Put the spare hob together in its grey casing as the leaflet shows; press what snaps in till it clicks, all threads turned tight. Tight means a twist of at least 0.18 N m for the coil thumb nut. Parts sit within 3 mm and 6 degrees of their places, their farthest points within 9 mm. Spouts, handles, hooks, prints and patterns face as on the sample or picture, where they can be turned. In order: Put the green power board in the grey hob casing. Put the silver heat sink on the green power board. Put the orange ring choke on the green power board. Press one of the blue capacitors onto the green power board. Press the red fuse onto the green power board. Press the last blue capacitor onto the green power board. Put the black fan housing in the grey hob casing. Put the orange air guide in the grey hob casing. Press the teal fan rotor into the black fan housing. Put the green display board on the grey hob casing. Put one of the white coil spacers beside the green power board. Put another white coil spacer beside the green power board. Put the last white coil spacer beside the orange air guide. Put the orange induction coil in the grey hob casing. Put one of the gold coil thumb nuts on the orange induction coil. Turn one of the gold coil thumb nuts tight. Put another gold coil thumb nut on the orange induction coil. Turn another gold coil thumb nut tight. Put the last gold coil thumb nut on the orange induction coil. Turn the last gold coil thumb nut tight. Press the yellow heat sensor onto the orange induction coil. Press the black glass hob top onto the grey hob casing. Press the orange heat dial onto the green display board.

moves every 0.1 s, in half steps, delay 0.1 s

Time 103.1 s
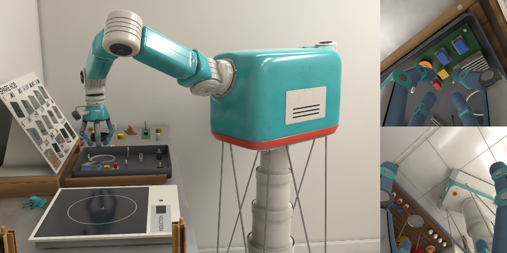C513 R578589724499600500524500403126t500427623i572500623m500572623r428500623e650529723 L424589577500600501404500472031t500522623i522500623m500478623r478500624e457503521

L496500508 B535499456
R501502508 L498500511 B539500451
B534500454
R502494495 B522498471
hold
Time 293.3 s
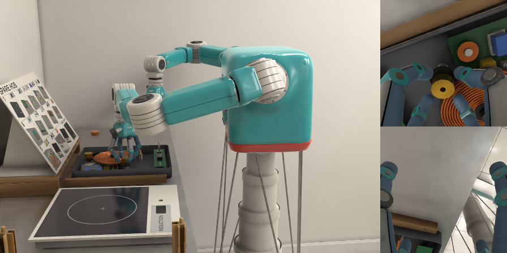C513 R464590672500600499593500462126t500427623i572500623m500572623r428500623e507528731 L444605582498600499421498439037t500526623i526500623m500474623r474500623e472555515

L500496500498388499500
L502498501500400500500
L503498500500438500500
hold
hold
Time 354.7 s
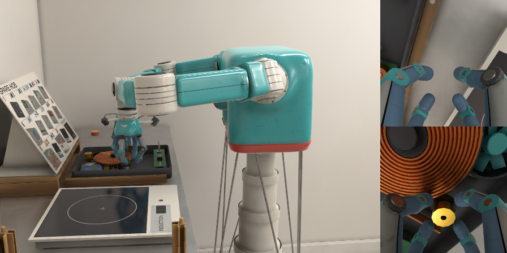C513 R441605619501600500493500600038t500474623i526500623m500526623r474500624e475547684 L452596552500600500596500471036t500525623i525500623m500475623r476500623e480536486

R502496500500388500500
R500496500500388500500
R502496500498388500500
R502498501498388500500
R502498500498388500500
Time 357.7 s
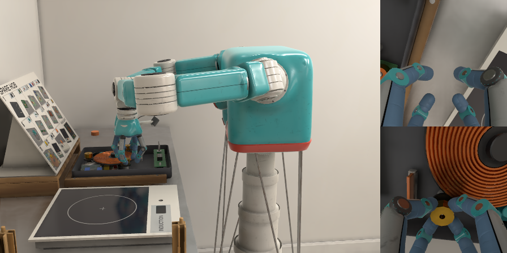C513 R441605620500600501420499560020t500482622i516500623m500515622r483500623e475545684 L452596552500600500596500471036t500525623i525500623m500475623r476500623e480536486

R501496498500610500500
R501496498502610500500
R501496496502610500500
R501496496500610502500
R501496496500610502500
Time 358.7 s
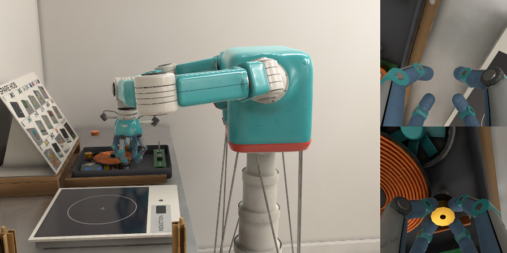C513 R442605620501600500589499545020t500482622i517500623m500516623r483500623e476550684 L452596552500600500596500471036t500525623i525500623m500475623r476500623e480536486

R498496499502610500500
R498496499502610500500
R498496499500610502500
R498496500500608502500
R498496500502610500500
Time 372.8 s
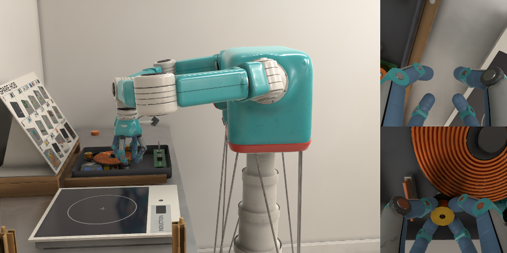C513 R441606620501600501431499572021t500482622i517500622m500515623r483500623e475545683 L452596552500600500596500471036t500525623i525500623m500475623r476500623e480536486

R501496498500604502500
R501496496500604500500t500516492
R501496496500604500500
R501496496502604501500
R499496496502604501500
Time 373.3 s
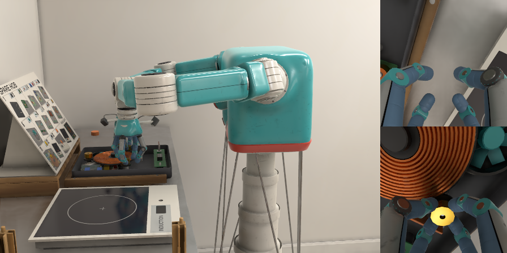C513 R442606620501600500520499598020t500482622i517500622m500515623r483500623e475547684 L452596552500600500596500471036t500525623i525500623m500475623r476500623e480536486

R499496496500606500500
R499496496500604500500
R499496496500604502500
R498496499502604501500e504516499
R498496499500604502500
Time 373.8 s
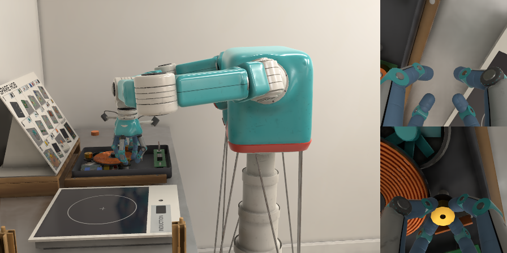C513 R442606620501600500592499540020t500482622i517500622m500516623r483500623e476549684 L452596552500600500596500471036t500525623i525500623m500475623r476500623e480536486

R498496499500604502500m499476485
R498496499502604501500m499476485
R498496500502606500500m499476485
R498496500500606500500m499476485
R498496500500598502500m499476484
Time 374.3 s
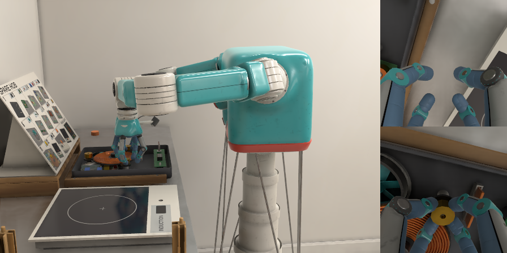C513 R442606619500600499585499448020t500482622i517500622m500515623r483500623e476553684 L452596552500600500596500471036t500525623i525500623m500475623r476500623e480536486

R498496500502562501500m499476484
R499496502500524500500m499476484
R499496502m499476485
Rm499476485
R499496502502504500500m499476485
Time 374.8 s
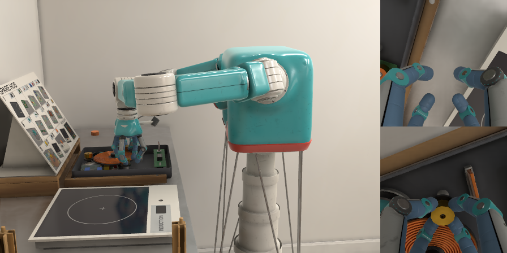C513 R442606619500600499552499415020t500482622i517500622m500515623r483500623e477555684 L452596552500600500596500471036t500525623i525500623m500475623r476500623e480536486

R499496502502520500500m498476485
R499496502500538502500m498476484
R499496502500556502500m498476484
R499496502500566500500m498476484
R499496502502570500500m498476485
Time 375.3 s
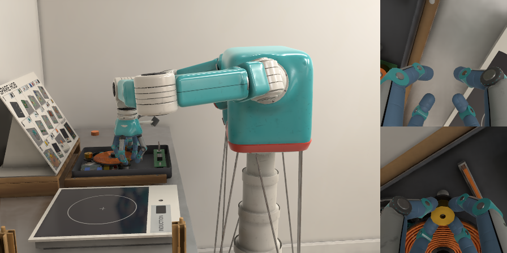C513 R442606619499600499530499405020t500482622i517500622m500515623r483500623e477556683 L452596552500600500596500471036t500525623i525500623m500475623r476500623e480536486

R500496502502566501500m498476485
R501496504500544502500m498477485
R501496504500518500500m498477485
Rm498477486r525500484
Rt500517491i475500486m498478486
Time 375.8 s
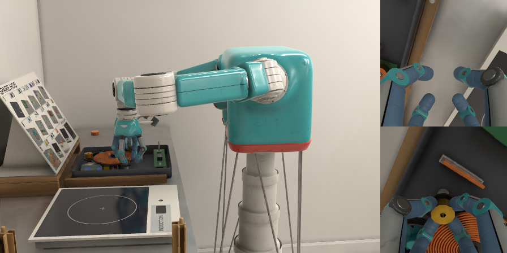C513 R441606619499600499487499401021t500481623i518500623m500515622r485500623e477557683 L452596552500600500596500471036t500525623i525500623m500475623r476500623e480536486

Rt500513493i480500490m499483490r519500489
R503498503500500500500t500505498i493500497m500494497r507500497
R503498503500498500500t500499500i501500500m500501500r499500500
R503498503500494500500t500498500i502500500m500502500r498500500
R505498503500486500500t500497500i503500500m500503500r497500500
R503498503500468500500t500496500i504500500m500503500r497500500
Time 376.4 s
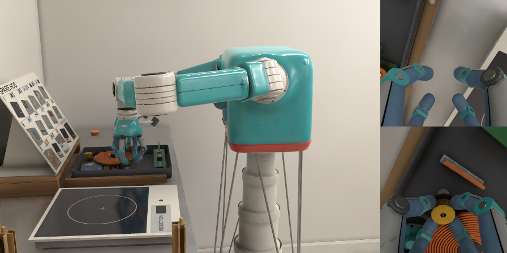C513 R441606619499600499491499400026t500478623i520500623m500517623r482500623e477557683 L452596552500600500596500471036t500525623i525500623m500475623r476500623e480536486

R502498501500450500500t500496500i505500500m500508500r492500500
R502496500500426500500t500498500m500509500
R502496500498408500500m500506500r495500500
R500496500498400500500m500502500
R500498502500398500500
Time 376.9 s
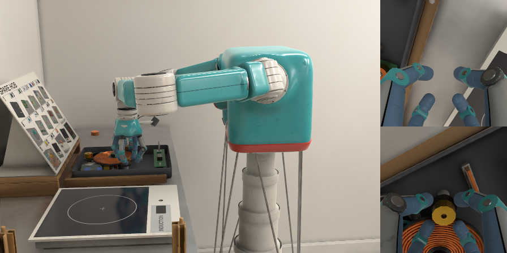C513 R442606619500600499551499414038t500474623i525500623m500526623r475500623e477555684 L452596552500600500596500471036t500525623i525500623m500475623r476500623e480536486

R500496500498398500500
R502496500498398500500
R502496500498398500500
R502496500498404500500
R502498500500440500500
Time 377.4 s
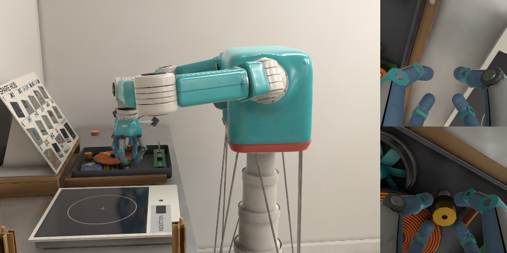C513 R441606619501600499600499490038t500474623i526500623m500526623r474500623e476551684 L452596552500600500596500471036t500525623i525500623m500475623r476500623e480536486

R502498500500478500500
hold
hold
R502496501500502500500t500504500i495500500m500497501r504500500
R502496501500504500500t500505500i494500500m500496501r505500500
R502498500500506500500t500505500i494500500m500495500r505500500
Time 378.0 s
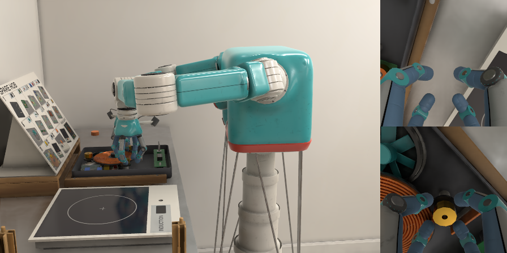C513 R441606619501600499600499508037t500475623i525500624m500525623r475500623e476550684 L452596552500600500596500471036t500525623i525500623m500475623r476500623e480536486

R502498500500510502500t500505500i494500500m500494500r505500500
R502498500500516502500t500505500i494500500m500494500r505500500
R502496500500524500500t500505500i498500499m500494500r505500500
R502496500500540500500t500500499m500499499
R502498500502558500500t500507496i487500494m500489494r510500495
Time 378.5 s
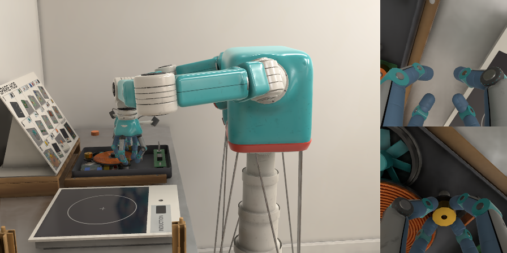C513 R441606619500600499600500495024t500482624i519500624m500520624r481500624e476551684 L452596552500600500596500471036t500525623i525500623m500475623r476500623e480536486

R502498500502578500500t500513493i478500489m500480489r518500490e503516497
R502496500500592500500r518500490
R502496500500598500500t500514493i478500488m500479489r520500489
R502496500502592500500t500516492i475500486m500477487r522500487
R501496498500560500500t500516491i473500484m500474485r524500485
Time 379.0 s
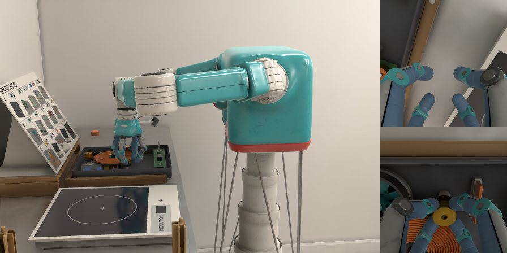C513 R441606620500600499572499430021t500484622i518500623m500518623r483500623e477554684 L452596552500600500596500471036t500525623i525500623m500475623r476500623e480536486

hold
R502496500500506502500t500517490
Rm500476486
hold
R500496500500506500500
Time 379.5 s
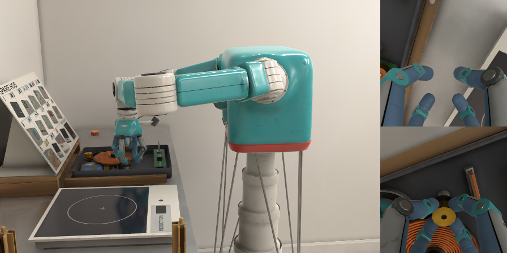C513 R442606619499600499552500415020t500483622i517500623m500517623r483500623e477555684 L452596552500600500596500471036t500525623i525500623m500475623r476500623e480536486

R500496500500522500500
R502496500500540500500
R502496500500556500500
R502496500500560500500
R501496498500542500500
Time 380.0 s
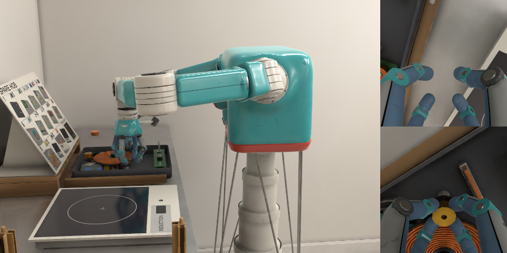C513 R442606619500600499530499405020t500484622i517500623m500517623r483500623e477556684 L452596552500600500596500471036t500525623i525500623m500475623r476500623e480536486

hold
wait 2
Rt500509496i485500493m500487494r513500494
R502496500t500499500i499500500m500499500r500500501
Rt500498500i501500500m500501500r498500500
R503496497t500497500i502500500m500502500r497500500
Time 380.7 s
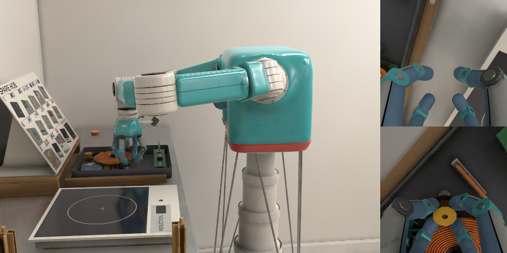C513 R441606620500600499513499401022t500483623i519500624m500519623r483500623e477556684 L452596552500600500596500471036t500525623i525500623m500475623r476500623e480536486

Rt500497500i503500499m500503499r497500499
Rt500492500i508500499m500507500r492500500
Rt500491500m500508500r492500500
Rt500494500m500506500
hold
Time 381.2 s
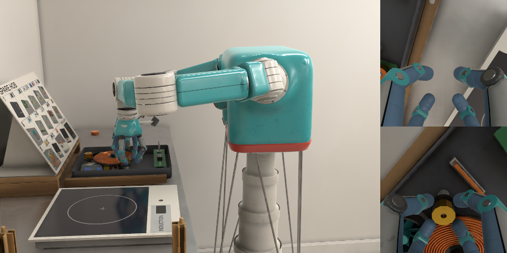C513 R441605619499600499512499401038t500474623i526500623m500525623r476500623e477556683 L452596552500600500596500471036t500525623i525500623m500475623r476500623e480536486

Rr498500500
hold
hold
R500488500
R500472500
R499466513
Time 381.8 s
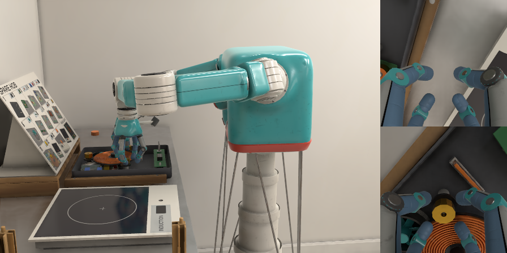C513 R441604619499600499512499401043t500472623i528500623m500528623r472500623e477556683 L452596552500600500596500471036t500525623i525500623m500475623r476500623e480536486

R494472534
R487480559500498500500
R483488576500494500500
R481494587500492500500
R477496594500492500500
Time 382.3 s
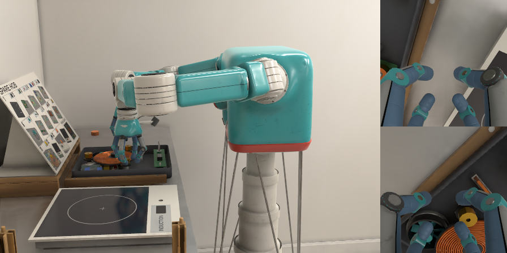C513 R438599633499600499515499401043t500472623i528500623m500528623r472500623e479552692 L452596552500600500596500471036t500525623i525500623m500475623r476500623e480536486

R476496598500492500500
R476498600502492500500
R478498600502492500500
R476496600500490500500
R476496600500490500500
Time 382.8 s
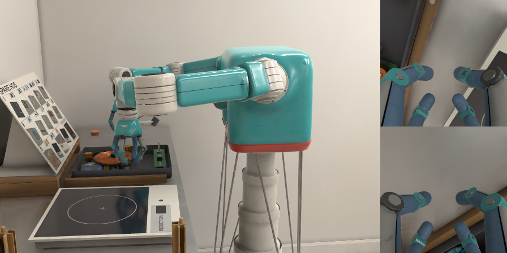C513 R431599659500600500522500403043t500472623i528500623m500528623r472500623e485550706 L452596552500600500596500471036t500525623i525500623m500475623r476500623e480536486

R478496598500492500500
R478498598500492500500
R476498600500490502500
R477498596500490502500
R478496591500492500500
